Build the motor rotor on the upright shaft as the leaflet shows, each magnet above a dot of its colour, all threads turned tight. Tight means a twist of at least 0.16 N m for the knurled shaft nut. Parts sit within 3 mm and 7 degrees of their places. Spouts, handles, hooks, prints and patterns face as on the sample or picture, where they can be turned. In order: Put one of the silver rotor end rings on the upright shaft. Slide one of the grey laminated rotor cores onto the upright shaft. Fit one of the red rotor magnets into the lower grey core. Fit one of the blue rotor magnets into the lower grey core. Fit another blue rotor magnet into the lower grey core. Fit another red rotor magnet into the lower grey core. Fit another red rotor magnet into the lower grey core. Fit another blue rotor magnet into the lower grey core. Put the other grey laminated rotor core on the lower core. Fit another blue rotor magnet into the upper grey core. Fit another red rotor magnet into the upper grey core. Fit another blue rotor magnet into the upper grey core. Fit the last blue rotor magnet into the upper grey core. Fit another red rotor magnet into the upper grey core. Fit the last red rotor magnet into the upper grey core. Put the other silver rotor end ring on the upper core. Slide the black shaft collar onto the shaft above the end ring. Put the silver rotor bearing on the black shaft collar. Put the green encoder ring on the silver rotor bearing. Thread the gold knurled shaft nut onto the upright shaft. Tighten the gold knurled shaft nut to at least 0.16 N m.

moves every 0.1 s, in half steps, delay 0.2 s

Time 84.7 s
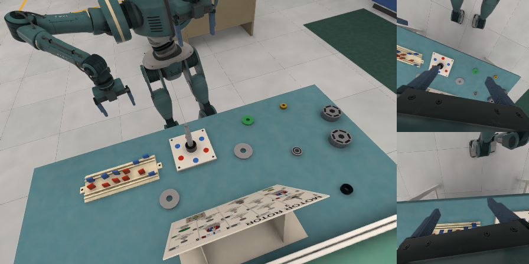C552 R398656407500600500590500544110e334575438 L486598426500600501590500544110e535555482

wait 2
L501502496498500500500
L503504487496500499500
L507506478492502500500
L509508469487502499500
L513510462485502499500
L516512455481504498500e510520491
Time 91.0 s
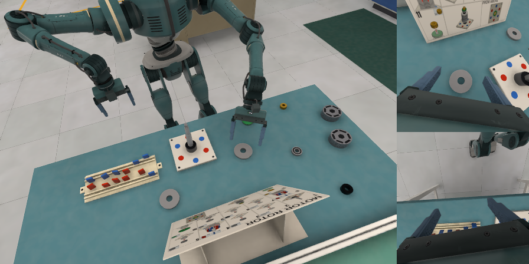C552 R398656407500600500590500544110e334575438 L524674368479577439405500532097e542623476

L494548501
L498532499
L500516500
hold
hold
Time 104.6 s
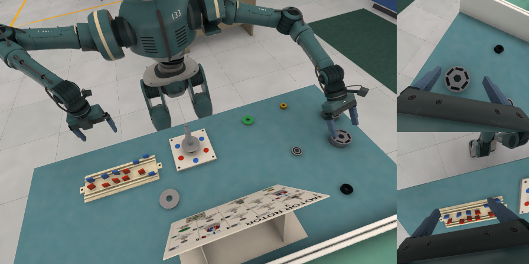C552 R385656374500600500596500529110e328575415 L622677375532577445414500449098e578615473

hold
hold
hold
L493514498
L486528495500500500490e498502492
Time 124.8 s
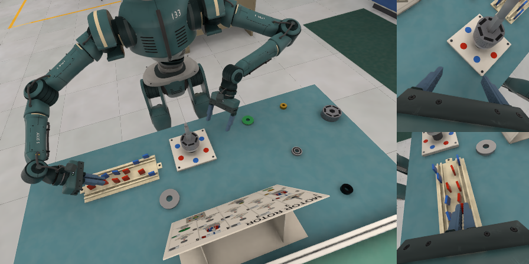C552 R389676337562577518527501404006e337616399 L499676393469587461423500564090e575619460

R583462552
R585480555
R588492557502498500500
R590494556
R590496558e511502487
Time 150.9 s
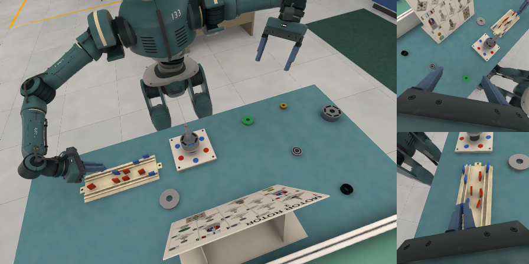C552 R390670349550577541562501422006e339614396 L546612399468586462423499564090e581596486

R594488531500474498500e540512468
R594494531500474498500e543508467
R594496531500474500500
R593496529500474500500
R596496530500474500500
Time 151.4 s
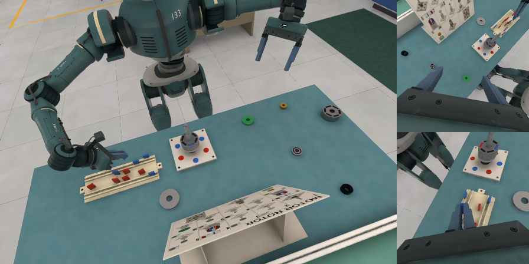C552 R415664357539576552579501439006e350616387 L546612399468586462423499564090e581596486

R594496531500476500500
R591496529500476498500
R590496530500476498500
R586498531500476500500
R582502534500478500500
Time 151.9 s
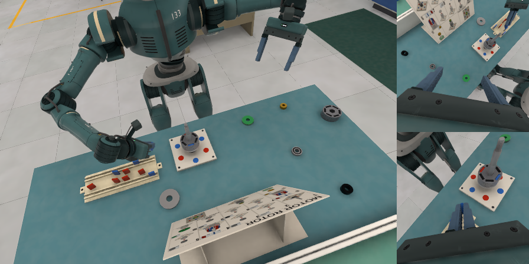C552 R441663365526576560592500460006e370619378 L546612399468586462423499563090e581596486

R573506538500482500500
R561510539500488500500
R541512535500492498500
R521512528
R508508517
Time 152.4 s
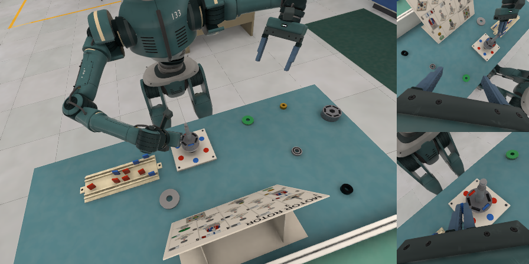C552 R460665375515576563597501476006e386621375 L546612399468586462423499564090e581596486

hold
hold
hold
R501502498
R504506499500502502500
R504510499500504502500
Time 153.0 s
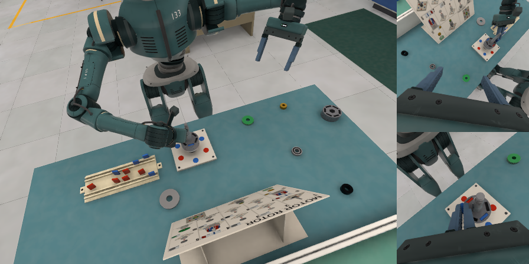C552 R462666378515576563597500477006e387622376 L546612399468586462423499564090e581596486

R504510499500504500500
R502512500
R500512500
R500512500
R500512500
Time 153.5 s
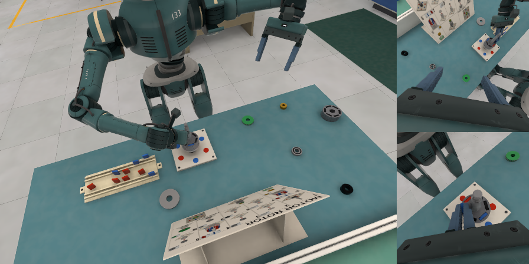C552 R463669378516576563597501475006e387624376 L546612399468586462423499564090e581596486

R500514500
R498516500
R500514500
R500512500
hold
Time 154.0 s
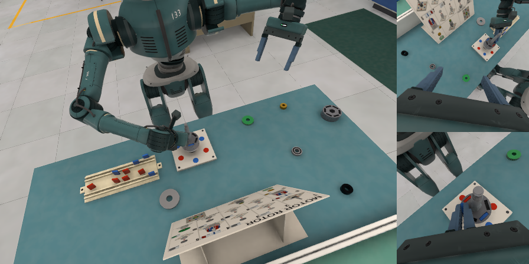C552 R463671378516575564597500475006e387625376 L546612399468586461423499564090e581596486

hold
hold
R500500500500500500500
hold
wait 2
R500500500500500500510
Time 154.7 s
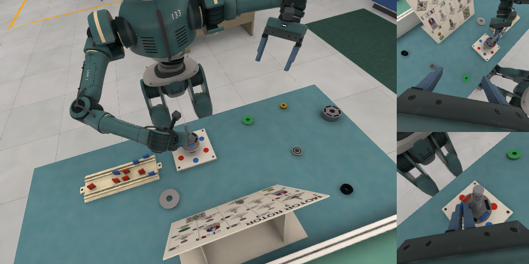C552 R463671378516575564597500475006e387625376 L546612399468586462423499563090e581596486

R500500500500500500506
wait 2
R500498500
R500490500
R500482500498500500500
R500478502
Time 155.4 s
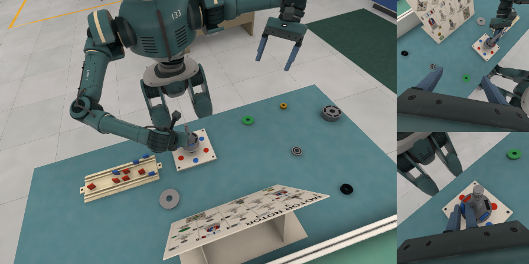C552 R463670378516575564597500475012e387624376 L546612399468586462423499564090e581596486

R500482502
hold
R498498500
R498500500500500500488
R500500500
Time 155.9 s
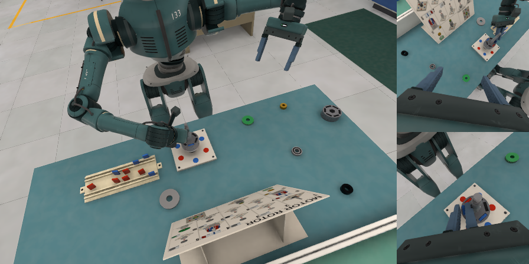C552 R463667378516576563597500475012e387623376 L546612399467586462423499564090e581596486

hold
hold
hold
R500506500
R500514500
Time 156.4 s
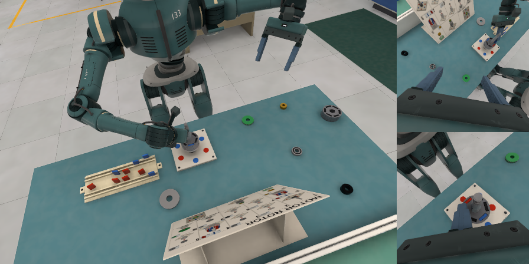C552 R463667378516576563597500475000e387623376 L546612399468586462423499564090e581596486

R500518500
R500524500
R500530502
R499530502
R499528502
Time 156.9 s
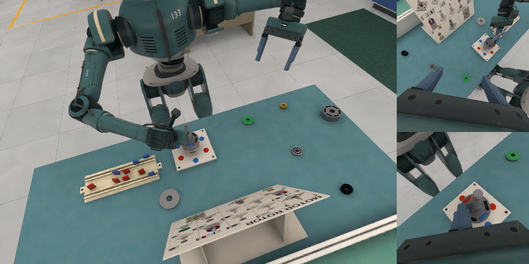C552 R463670378516576563597500475000e387624376 L546612399468586461423499564090e581596486

R500528502
R500522500
R500518500
hold
hold
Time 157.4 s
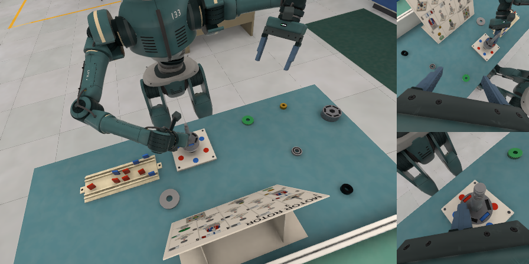C552 R463673378516575564597500475000e387625377 L546612399468586461423499564090e581596486

R491504490499502502500
R478492479499506502536
R451484460498516500500
R429480452500526498500
R420490450500532500500
R420500450500536500500
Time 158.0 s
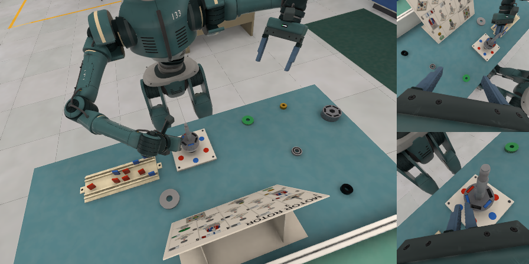C552 R453670371523576561593501464019e378624377 L546612399467586461423499564090e581596486

R418508450500538500500
R419512454500538500500
R417512454500538500500
R419512454500538500500
R418514452500538500500
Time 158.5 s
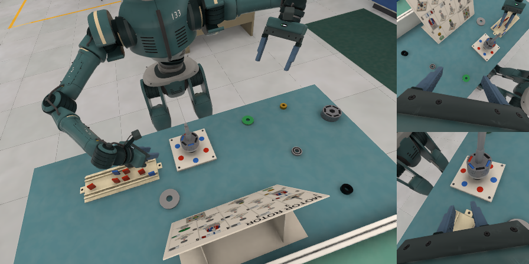C552 R431672358542576549575501434036e357622385 L546612399467586461423499564090e581596486

R418516452500536500500
R421518455500534502500
R428520458500532502500
R447524470500524500500
R469524483500514500500
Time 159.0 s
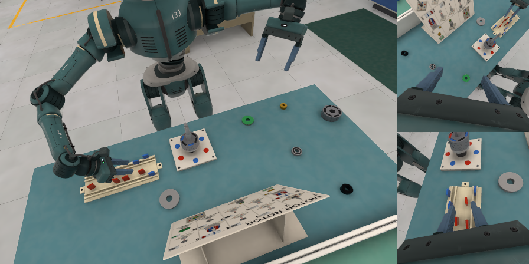C552 R410676345556576533549502413036e345621393 L546612399467586462423499564090e581596486

R488516493500506500500
hold
hold
R500500500
R500502500500500500483
R500510500
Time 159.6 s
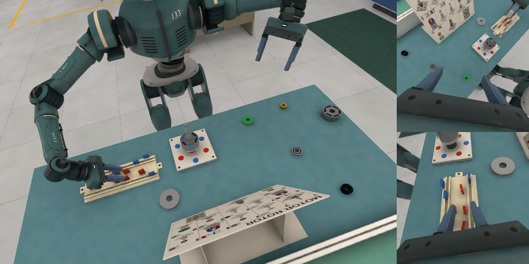C552 R405679343558576529543501410036e344621394 L546612399468586462423499564090e581596486

R500520502
R500526502
R502528500500502500500e504502499
R502524500
R500516500
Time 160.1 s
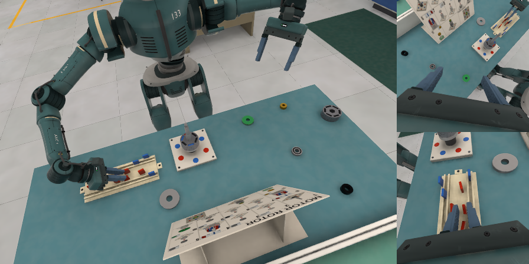C552 R406685343558576529543502410019e345623394 L546612399468586462423499564090e581596486

R500510500
hold
R500500500
R498500500500500500481
hold
R500500500
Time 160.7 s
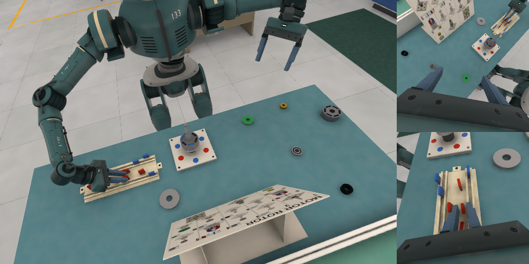C552 R406687343558576529542502409019e345623394 L546612399467586462423499564090e581596486

hold
hold
hold
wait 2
R502482500
R507462502500496500500
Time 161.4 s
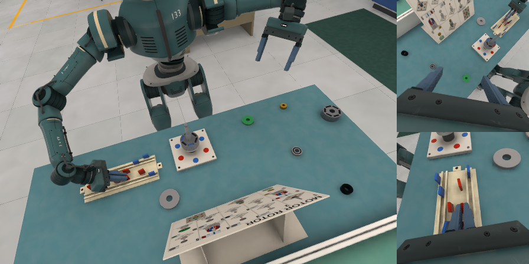C552 R406687343558576529542502409006e345623394 L546612399468586462423499564090e581596486

R530444511500490500500
R555440522500484500500
R579448528500476500500
R590464534500470500500
R597476534500470500500
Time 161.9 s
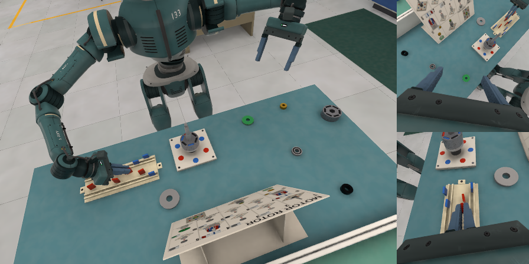C552 R416674347554576535553501415006e347620391 L546612399468586462423499564090e581596486

R597482534500470500500
R597482536500470500500
R599484536500470500500
R597484534500470500500
R597484534500470498500
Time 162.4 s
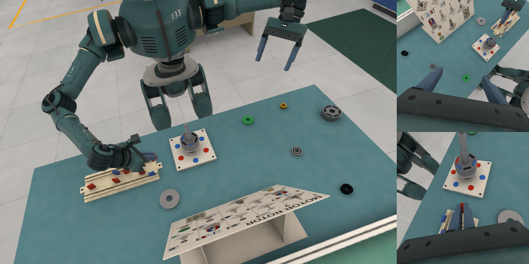C552 R443669357542576549575501434006e365622381 L546612399468586462423499564090e581596486

R597484534500470498500
R597484534500470500500
R595486535500470500500
R591488536500470500500
R573496540500470500500
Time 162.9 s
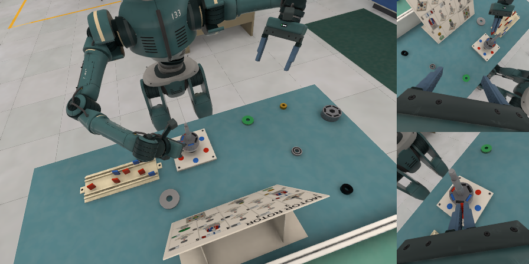C552 R469664366527576560591501458006e392621375 L546612399468586462423499563090e581596486

R549504540498472500500
R513512530500482498500
R485516514500494498500
R481512505
hold
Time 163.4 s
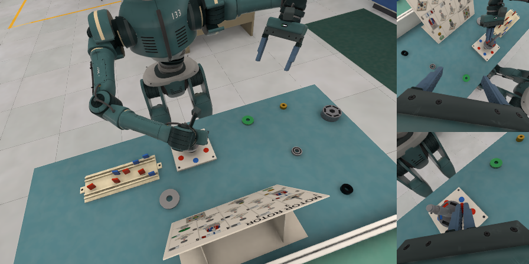C552 R478666374515576563597500477006e405621376 L546612399468586462423499564090e581596486

hold
hold
hold
R498504500
R494508501
R492510502500502502500
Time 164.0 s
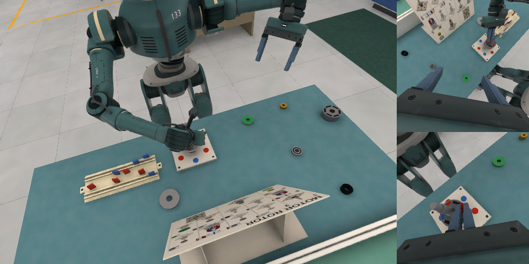C552 R478666374515576563597500477006e404622376 L546612399468586462423499564090e581596486

R496510499e496498499
R498510500e498498499
R500510500
R500512500
R500512500
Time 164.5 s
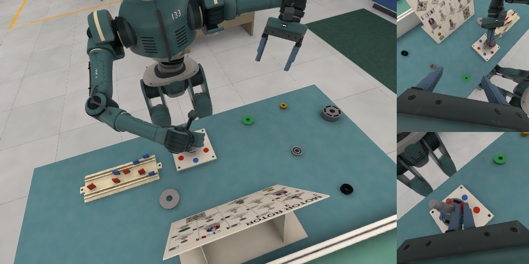C552 R477669375515576563597501476006e403622376 L546612399468586462423499563090e581596486

R500514500
R500516500500500500500
hold
hold
hold
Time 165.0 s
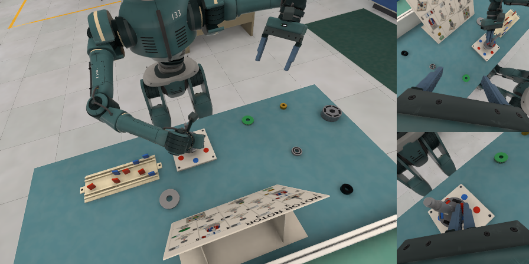C552 R477671375515575564597501476006e403623376 L546612399468586461423499564090e581596486

R500500500500500500500
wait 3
R500500500500500500510
R500500500500500500506
hold
hold
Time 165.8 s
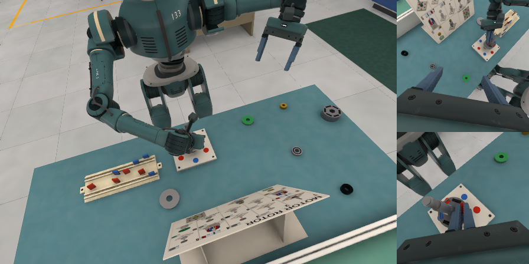C552 R477671375515575564597501476013e403623376 L546612399468586462423499563090e581596486

R500498500
R500490500
R500482502
R500478502
R500482502
hold
